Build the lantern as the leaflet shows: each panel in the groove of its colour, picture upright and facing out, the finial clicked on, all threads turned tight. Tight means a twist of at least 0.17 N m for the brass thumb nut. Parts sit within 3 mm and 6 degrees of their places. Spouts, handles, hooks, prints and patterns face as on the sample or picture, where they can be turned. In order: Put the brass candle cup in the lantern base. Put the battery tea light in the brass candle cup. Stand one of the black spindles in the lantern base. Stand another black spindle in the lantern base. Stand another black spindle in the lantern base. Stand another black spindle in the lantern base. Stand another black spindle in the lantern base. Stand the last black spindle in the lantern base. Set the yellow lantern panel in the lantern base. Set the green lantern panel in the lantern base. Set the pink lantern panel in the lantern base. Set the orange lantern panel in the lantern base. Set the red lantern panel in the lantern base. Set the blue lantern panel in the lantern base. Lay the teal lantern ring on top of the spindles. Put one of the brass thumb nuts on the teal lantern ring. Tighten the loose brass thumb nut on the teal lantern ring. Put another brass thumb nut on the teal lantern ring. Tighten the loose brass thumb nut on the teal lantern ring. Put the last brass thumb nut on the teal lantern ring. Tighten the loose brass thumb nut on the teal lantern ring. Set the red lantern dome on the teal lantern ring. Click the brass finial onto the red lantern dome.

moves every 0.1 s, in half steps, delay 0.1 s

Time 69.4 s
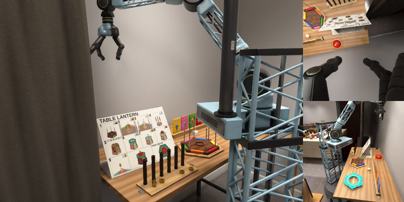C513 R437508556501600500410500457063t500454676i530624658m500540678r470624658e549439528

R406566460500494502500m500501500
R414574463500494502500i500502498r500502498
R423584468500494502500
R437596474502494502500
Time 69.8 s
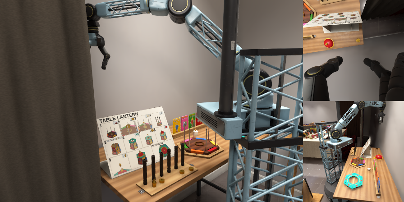C513 R418522547501600500412500453062t500456676i530623659m500541678r470623659e532453527

R452608480502496502500
R470614486i500503497r500503497
R486620496
R496620501
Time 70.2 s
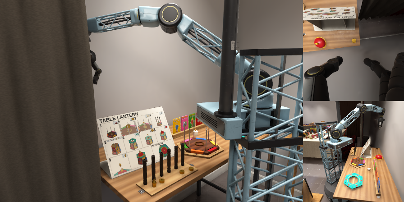C513 R407543542500600500413500451062t500456676i530623659m500541678r470623659e522464527

R502620502
R502620500
R502622500
R502622500
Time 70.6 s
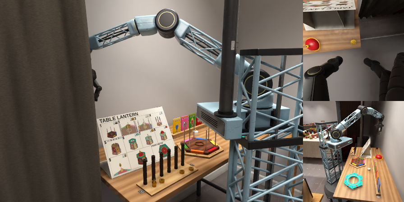C513 R407567543500600500413500451062t500456676i530622659m500541678r470622659e518469529

R502620500
R502620500
R502620500
R502622500
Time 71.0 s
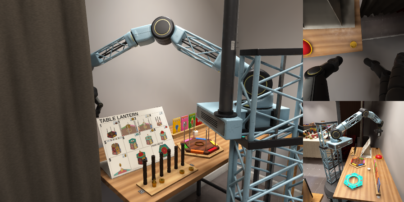C513 R407592543500600500413500451062t500456676i530622659m500541678r470622659e513478531

R500620502
R500618500
R500612500
R500596498
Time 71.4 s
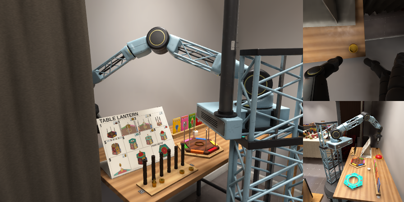C513 R407616543500600500413500451062t500456676i530622659m500541678r470622659e507490533

R500570500
R502544500
R502520500
hold
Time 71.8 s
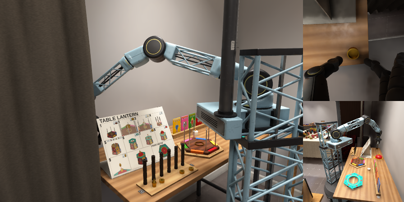C513 R407632543500600500413500451062t500456676i530622659m500541678r470622659e504500533

hold
hold
hold
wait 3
R500514500500498500500
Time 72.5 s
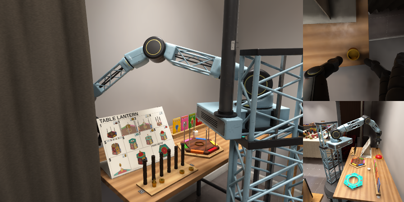C513 R407632543500600500413500451062t500456676i530622659m500541678r470622659e504500533

R502530500
R502542500
R502540500t500502500i500502498m500498500r500502498
R500536498t500505500m500495500
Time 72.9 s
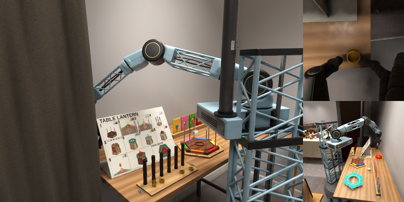C513 R407638543500600500413500450062t500456676i530622659m500541678r470622659e503503534

R500532500t500509500m500492500
R500520500t500511500m500489500
Rt500504500m500498500
Rt500504499i500502498m500494499r500502498
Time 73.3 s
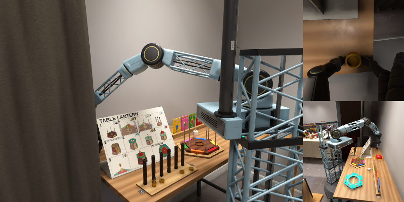C513 R407644543500600500413500450046t500464676i530621660m500533678r470621660e501508534

Rt500507498i500499501m500488497r500499501
Rt500512497i500495504m500481495r500495504
R502500500i500492506r500492506
Rt500513497i500492506m500483495r500492506
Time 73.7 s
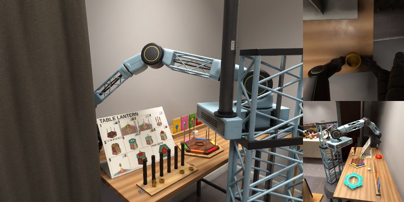C513 R407644543500600500413500450042t500465676i530618663m500530678r470618663e501507534

Ri500492506r500492506
Ri500492505r500492505
Rt500512497
hold
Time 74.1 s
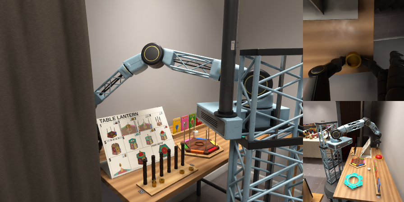C513 R407644543500600500413500450041t500466676i530608670m500531678r470608670e502507534

R500492500i500495503r500495503
R500480500i500494503r500494503
R500466500
R500454500
R502438500i500496502r500496502
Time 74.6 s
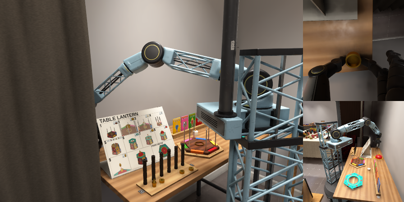C513 R407641543500600500413500450041t500466676i530600674m500531678r470600674e502505534

R502416500
R502394500i500496502r500496502
R500382500
R500380500
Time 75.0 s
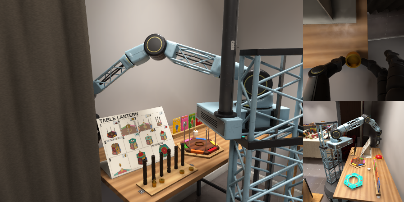C513 R407625543499600500413500450041t500466676i530597676m500531678r470597676e506495533

R500380500
R502380500
R502380500
R508380501
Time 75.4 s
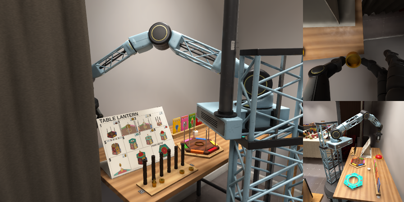C513 R407601543499600500413499450041t500466676i530596676m500531678r470596676e512482532

R516382502498502498500
R535390507498506498500
R561406512500510498500e558420491
R587428517500514500500e571410493
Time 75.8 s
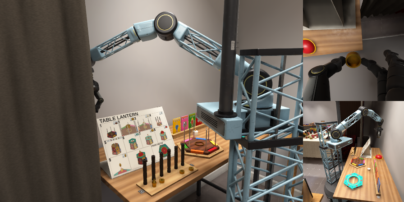C513 R410578543500600500413500451041t500466676i530596676m500531678r470596676e519470531

R604452521500516500500
R614474525500518498500
R616490525500518498500
R616494523498518498500
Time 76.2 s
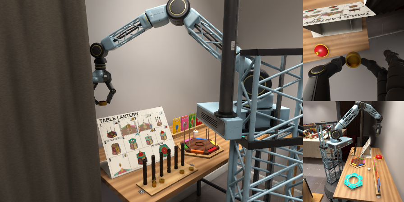C513 R429568547499600501408499461041t500466676i530596676m500531678r470596676e535452530

R618496523498518498500
R618496525498518498500
R618496523500518498500
R618494525500518498500
